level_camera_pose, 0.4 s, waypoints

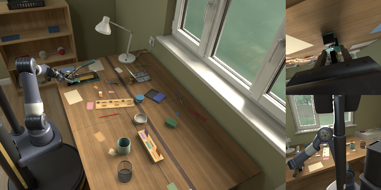R -533 1129 1427, 68 66 33, -44 0 90, 47. Base. Camera 1929, 4 66 75, 100 -5 0
R367782607568566533456500590047 B500500500

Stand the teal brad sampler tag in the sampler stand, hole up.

R364781606567566533456500590037
